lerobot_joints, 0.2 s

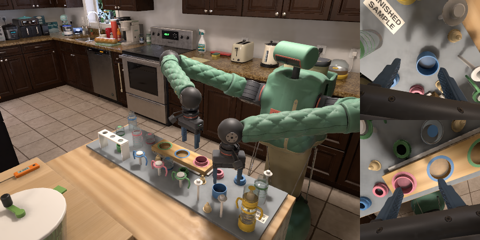R joints 124 43 -114 104 113 -84 65, 753 -202 129, 0 1 -100, -18 -98 -1, 68. L joints 118 23 -114 88 -64 80 -88, 840 32 94, 0 0 -100, 58 -82 0, 74. Torso joints 485. Base. Camera 1521 376 721, -69 -57 -45, -63 78 -1
{"right_j1.pos": 124.2, "right_j2.pos": 43.4, "right_j3.pos": -114.3, "right_j4.pos": 104.4, "right_j5.pos": 113.1, "right_j6.pos": -84.1, "right_j7.pos": 65.1, "right_grip.pos": 62, "left_j1.pos": 118.0, "left_j2.pos": 23.5, "left_j3.pos": -114.0, "left_j4.pos": 87.6, "left_j5.pos": -63.7, "left_j6.pos": 79.8, "left_j7.pos": -88.4, "left_grip.pos": 67, "t1.pos": 484.6, "forward.pos": 0.0, "left.pos": 0.0, "turn_left.pos": 0.0}

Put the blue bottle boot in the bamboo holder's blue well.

{"right_j1.pos": 125.6, "right_j2.pos": 46.8, "right_j3.pos": -114.9, "right_j4.pos": 102.7, "right_j5.pos": 113.0, "right_j6.pos": -86.9, "right_j7.pos": 60.6, "right_grip.pos": 59, "left_j1.pos": 117.8, "left_j2.pos": 21.6, "left_j3.pos": -114.5, "left_j4.pos": 87.0, "left_j5.pos": -63.7, "left_j6.pos": 78.6, "left_j7.pos": -83.9, "left_grip.pos": 67, "t1.pos": 483.0, "forward.pos": 0.0, "left.pos": 0.0, "turn_left.pos": 0.0}
